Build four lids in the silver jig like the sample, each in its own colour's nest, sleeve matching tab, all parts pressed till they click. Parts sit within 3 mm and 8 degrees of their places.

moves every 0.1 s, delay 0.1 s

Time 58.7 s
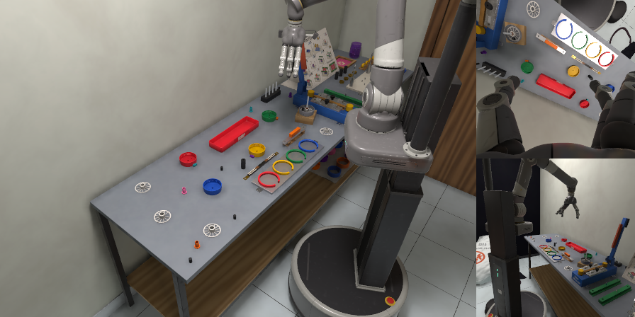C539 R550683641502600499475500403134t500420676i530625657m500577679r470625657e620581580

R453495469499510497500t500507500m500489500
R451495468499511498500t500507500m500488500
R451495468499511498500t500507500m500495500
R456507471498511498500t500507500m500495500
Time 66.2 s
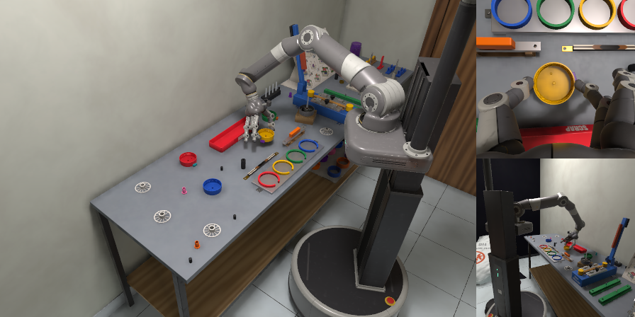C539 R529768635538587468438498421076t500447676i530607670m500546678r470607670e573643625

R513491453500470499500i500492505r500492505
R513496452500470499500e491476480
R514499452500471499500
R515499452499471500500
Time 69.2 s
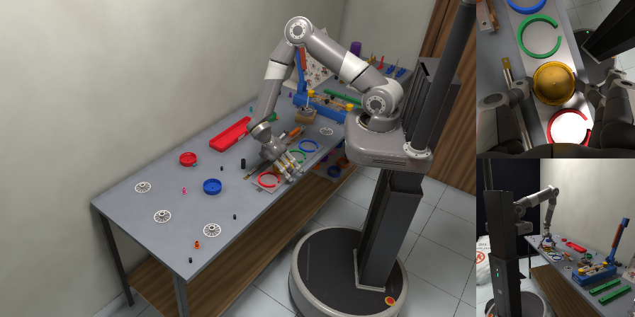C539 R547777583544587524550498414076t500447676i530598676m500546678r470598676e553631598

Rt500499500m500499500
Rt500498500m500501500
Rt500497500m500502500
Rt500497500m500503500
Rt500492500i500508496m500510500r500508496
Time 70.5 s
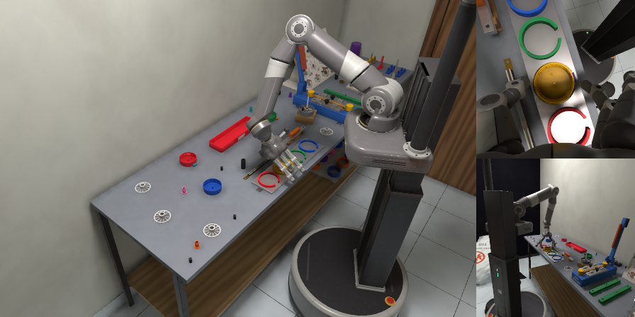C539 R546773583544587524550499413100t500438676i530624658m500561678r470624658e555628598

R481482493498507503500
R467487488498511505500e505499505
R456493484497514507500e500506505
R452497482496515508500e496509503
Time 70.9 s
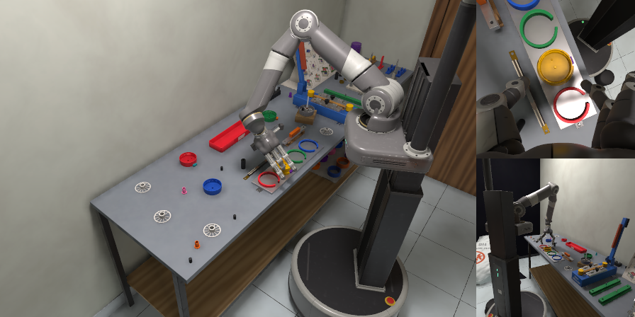C539 R533767578540591514536499407100t500438676i530625657m500561678r470625657e557626599

R450498481497516509500e494510501
R449499480498516510500e492511499
R449500480498516510500
R449500481499516510500
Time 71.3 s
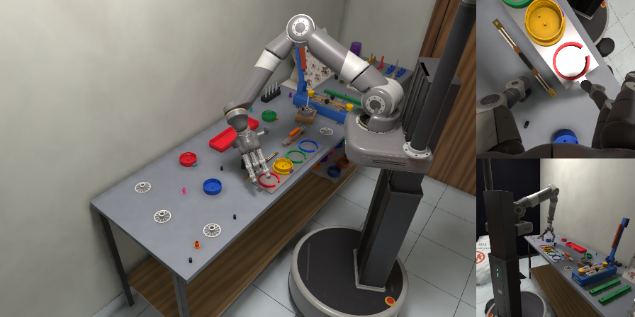C539 R510767569529596502512499401100t500438676i530624657m500561678r470624657e553631598

R449500481499516510500
R450500479500516510500
R450501479501516511500
R450502479501516511500e486512485
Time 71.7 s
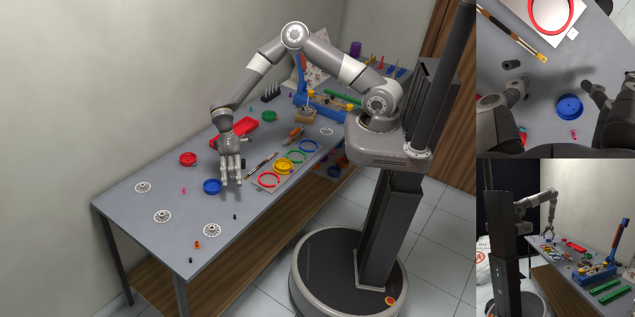C539 R487767560515599497487499401100t500438676i530624657m500561678r470624657e547636592

R453504481501515510500e486514484
R458507483502513509500e486514482
R469511487502511507500
R484515493502507505500
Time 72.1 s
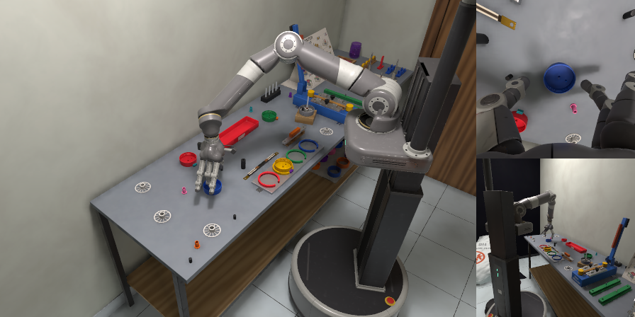C539 R469769552503600497466498406100t500438676i530624657m500561678r470624657e541643584

R494514498501504503500
R499507500500501502500
hold
hold
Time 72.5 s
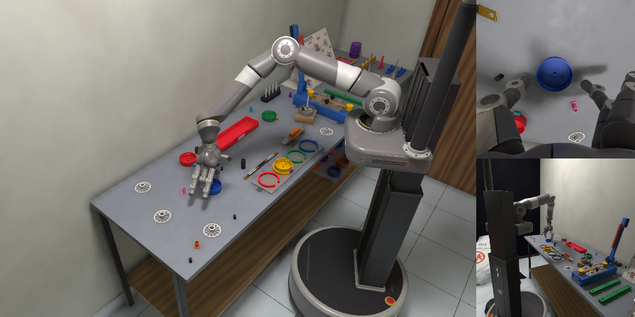C539 R467773551500600498463498407100t500438676i530624657m500561678r470624657e540644583

hold
hold
R500500500
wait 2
R500507498t500505500m500496500
R501514497
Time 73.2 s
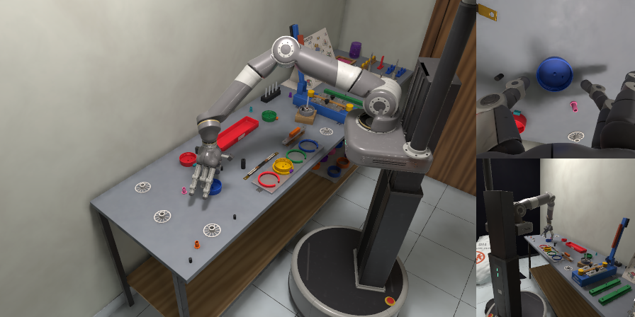C539 R467774551499600498464498407099t500438676i530624657m500560678r470624657e540645583

R501515498m500496500
R500512500m500495500
R500507501m500495500
R500503500t500497500m500495500
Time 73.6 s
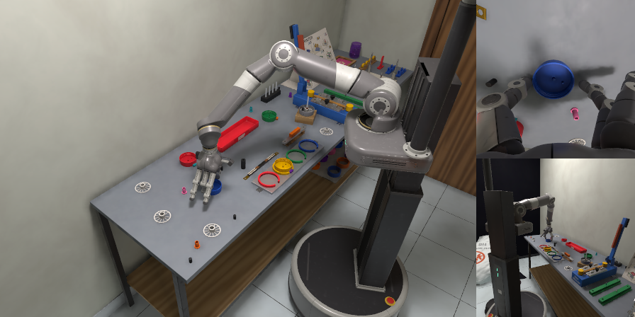C539 R467780551500600498464498407089t500442676i530624657m500555678r470624657e538649582

Rm500495500
Rm500495500
Rm500495500
Rm500495500
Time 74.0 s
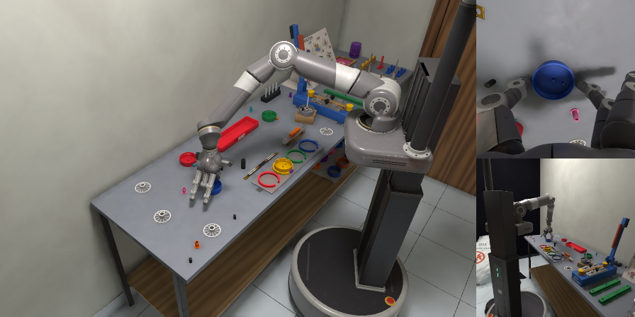C539 R467780551499600498464498407086t500439676i530624657m500549678r470624657e538649582

Rm500495500
Rm500495500
Rm500495500
Rm500495500
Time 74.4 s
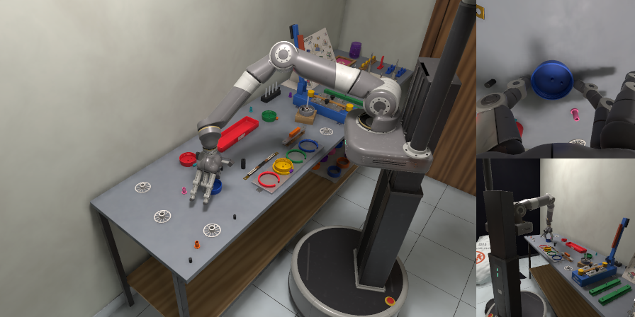C539 R467780551499600498464498407082t500439676i530624657m500544678r470624657e538649582

R500498500m500499500
R500490500500502500500t500506500m500496499
R501480501500505500500t500510500i500496503m500491498r500496503
R503469502500512500500t500512500i500492506m500486497r500492506
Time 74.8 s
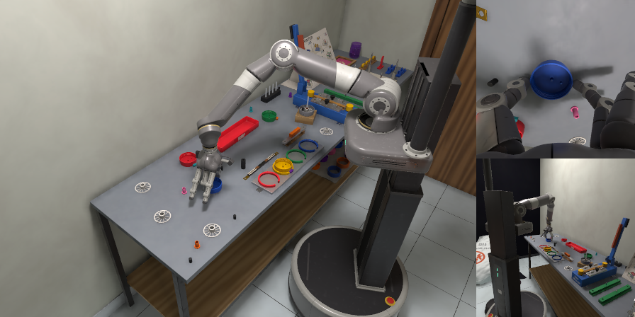C539 R467775551499600498460498408079t500441676i530624658m500543678r470624658e539645582

R508464505500520500500i500493506r500493506
R520467513500526500500t500511500i500492506m500485498r500492506
R533475522500529499500t500510500i500492506r500492506e524463514
R541485527500530499500i500492506r500492506e526467516
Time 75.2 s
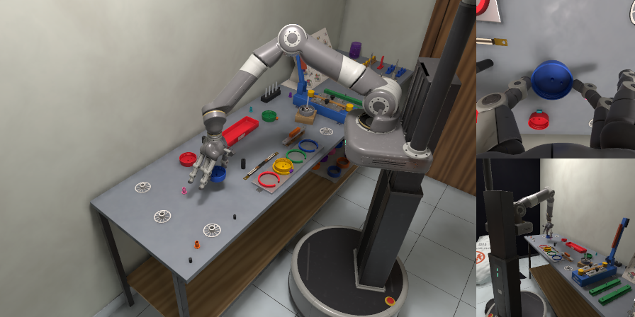C539 R476761556498600499429498430077t500442676i530614666m500542678r470614666e548629586

R543494528500530499500i500492505r500492505
R544498528500530499500i500492505r500492505
R544499529500530499500i500492505r500492505
R544500529500530499500i500492504r500492504
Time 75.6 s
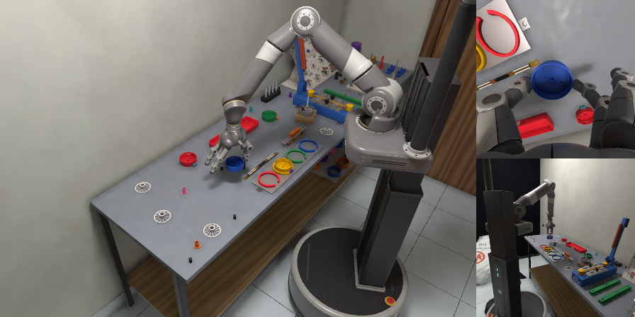C539 R495760569498600500405498470077t500442676i530605672m500542678r470605672e559616590

R544500528500530500500
R544500528500530500500
R544500529499530499500i500496502r500496502
R544500529499530499500
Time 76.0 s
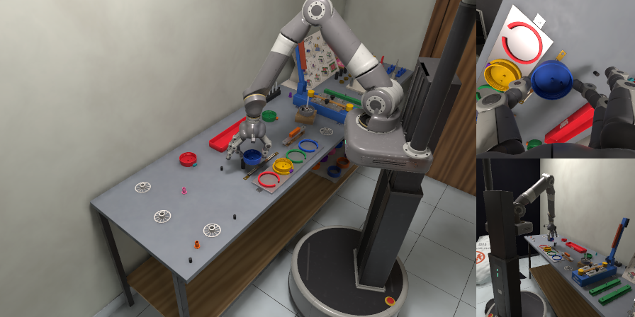C539 R515760582498600500401498516077t500442676i530598675m500542678r470598675e569607591

R544500529500530499500
R544500528500529499500
R544500528500529499500
R544500529500530499500
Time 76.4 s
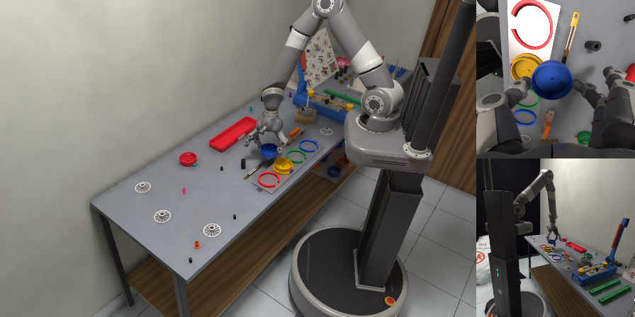C539 R535760595498600501419498559077t500442676i530596676m500542678r470596676e577601592

R544500528500530499500e519491506
R544500528501529500500e520493508
R544500529501529500500e520494508
R544499529500530499500e519495509
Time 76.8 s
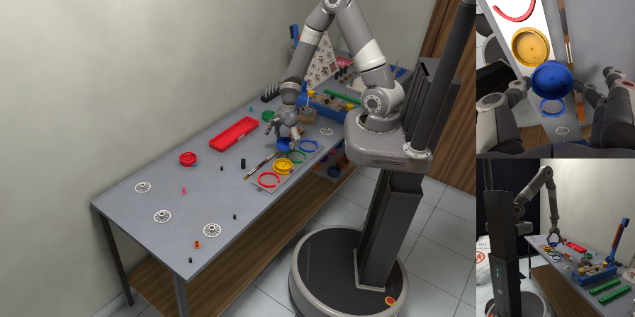C539 R555760609499600502455498589077t500442676i530596676m500542678r470596676e586598595

R543500528500530499500
R543502528500529500500
R543505528500529500500
R539513525500528499500
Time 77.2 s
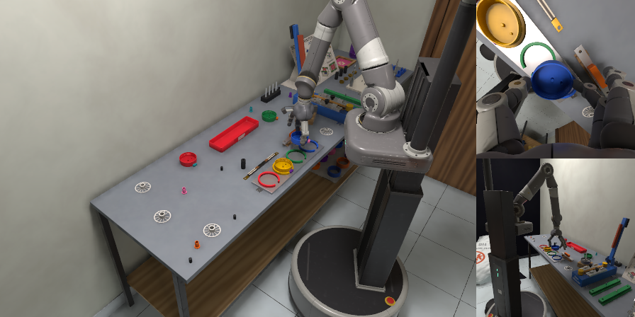C539 R574761621500600501500499600077t500442676i530596676m500542678r470596676e595597602

R531521520501526499500
R518524511501519500500
R506521504501512500500
R501512501501506499500
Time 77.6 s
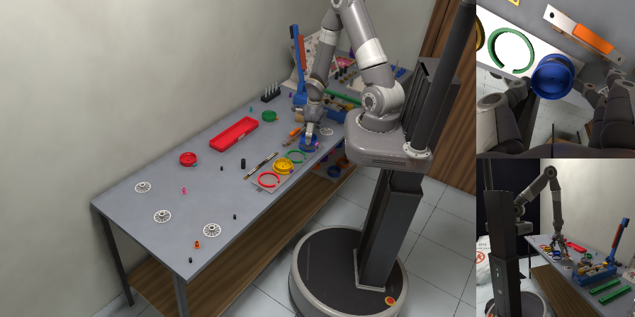C539 R583770627500600502531498595077t500442676i530596676m500542678r470596676e593604610

R499504499
R499500499500500500500
hold
hold
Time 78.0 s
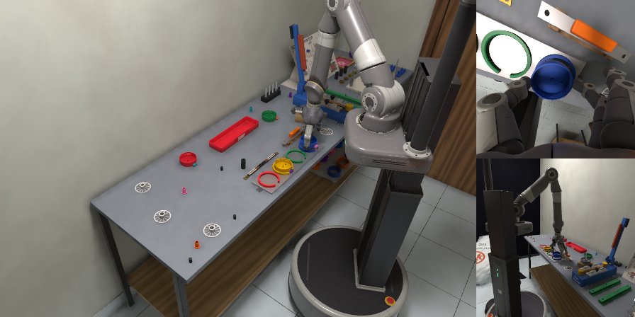C539 R583771627501600502532498595077t500442676i530596676m500542678r470596676e592605610

hold
hold
hold
hold
R501502502
